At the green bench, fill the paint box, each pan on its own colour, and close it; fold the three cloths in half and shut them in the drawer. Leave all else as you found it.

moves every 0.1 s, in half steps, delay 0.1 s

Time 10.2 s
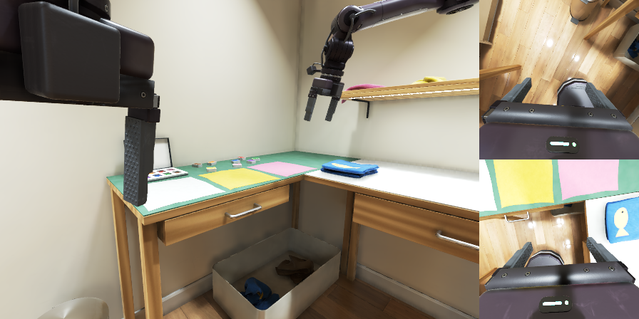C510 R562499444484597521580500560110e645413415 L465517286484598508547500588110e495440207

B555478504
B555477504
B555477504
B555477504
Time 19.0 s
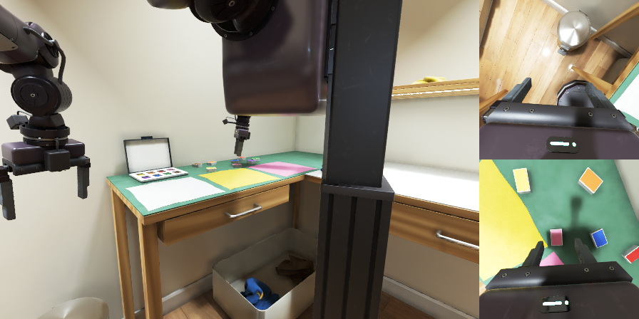C510 R494542525483599497479500598062e568448498 L402542355484598508543500590110e433465280

R502532489
R502536489502502501500
R504534493
R502528497500502500500
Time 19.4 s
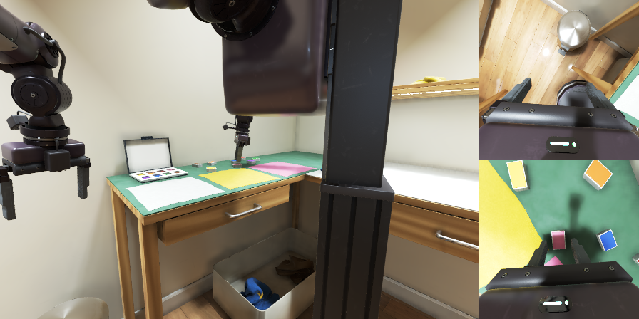C510 R494550523483599497481500598048e568451498 L402542355484598508543500590110e433465280

R499520497
R501514498
hold
R502500497
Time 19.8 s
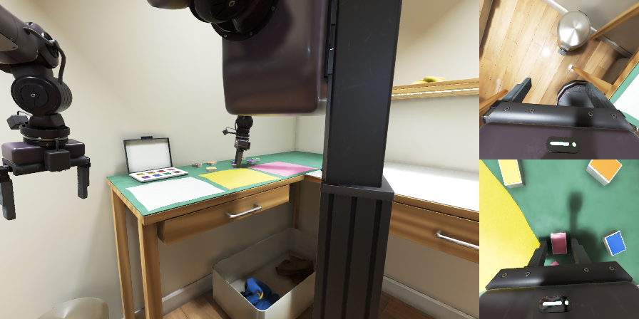C510 R494555523483599497482500598048e567454498 L402542355484598507543500590110e433465280

hold
hold
R501498498500500500494
hold
hold
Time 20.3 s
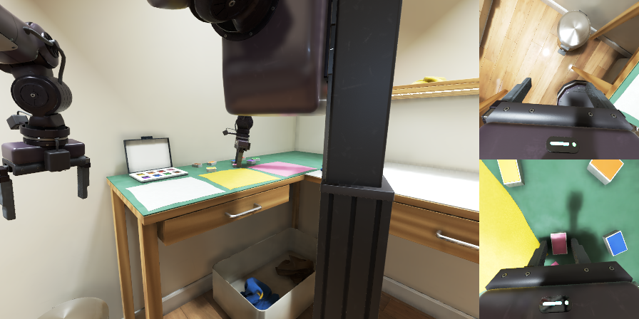C510 R494555523484599497482500598048e567454498 L402542355484598508543500590110e433465280

R502498497500500500494
hold
R503498499500500500494
hold
